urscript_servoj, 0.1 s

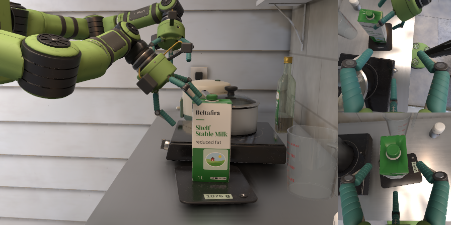R joints 71 -2 -77 85 -155 92 47, 575 101 191, 70 2 -71, 37 -87 34, 102. L joints 80 64 -66 82 -59 87 -34, 506 275 276, 6 -65 -75, -82 -46 33, 102. Torso joints 853. Camera 609 -720 348, -10 97 -20, 99 11 0
servoj([1.2389, -0.0407, -1.3479, 1.4895, -2.7010, 1.6137, 0.8283]) # right
rq_move(0) # right
servoj([1.3935, 1.1203, -1.1538, 1.4369, -1.0268, 1.5193, -0.5952]) # left
rq_move(0) # left
set_torso([0.853])

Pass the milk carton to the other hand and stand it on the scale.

servoj([1.3811, -0.0240, -1.3814, 1.6117, -2.5445, 1.7168, 0.9252]) # right
servoj([1.3901, 1.1208, -1.1548, 1.4375, -1.0275, 1.5160, -0.5975]) # left
set_torso([0.855])
